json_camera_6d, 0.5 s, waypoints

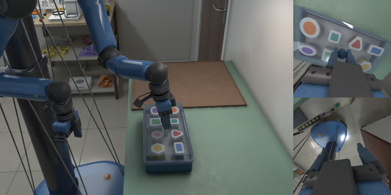R -269 166 1019, 3 83 56, -23 55 -80, 94. L 73 97 1079, 17 80 57, 17 55 -82, 29. Base. Camera 793, -3 -83 -56
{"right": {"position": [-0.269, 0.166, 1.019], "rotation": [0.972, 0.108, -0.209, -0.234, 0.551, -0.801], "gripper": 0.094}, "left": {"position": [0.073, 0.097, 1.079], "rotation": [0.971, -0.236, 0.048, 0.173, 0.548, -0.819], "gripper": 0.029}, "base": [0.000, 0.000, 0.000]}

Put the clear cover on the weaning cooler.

{"right": {"position": [-0.269, 0.166, 1.019], "rotation": [0.972, 0.108, -0.209, -0.234, 0.551, -0.801], "gripper": 0.094}, "left": {"position": [0.073, 0.095, 1.078], "rotation": [0.973, -0.225, 0.042, 0.162, 0.549, -0.820], "gripper": 0.050}, "base": [0.000, -0.001, 0.000]}
